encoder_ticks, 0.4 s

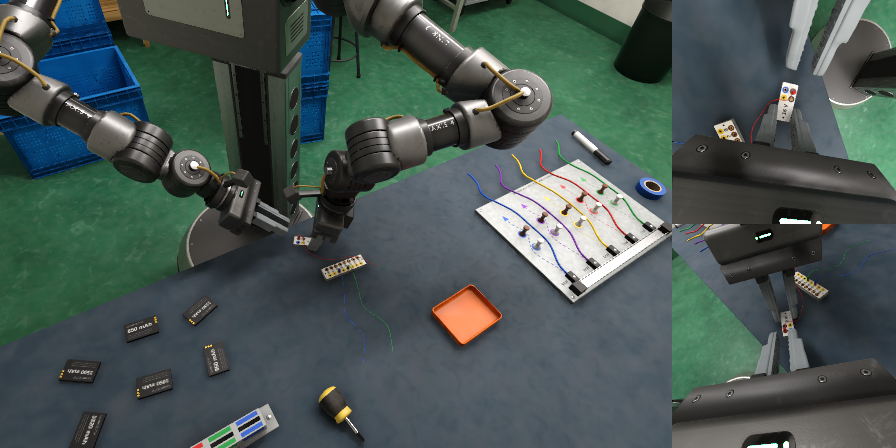R joints 74 -10 -116 87 -12 -1 -106, 338 267 826, -22 79 -57, 96 26 0, 14. L joints 49 70 -73 132 -66 -19 67, 325 334 797, 6 -25 -97, -97 -26 0, 19. Torso joints 720. Camera 845 503 1502, -63 -15 -76, -32 94 8
2891,1938,724,3032,1917,2033,837,14,2604,2850,1212,3549,1294,1829,2809,19,720

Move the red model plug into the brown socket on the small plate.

2966,2020,760,3161,1890,2018,875,14,2624,2859,1222,3571,1273,1846,2839,0,720
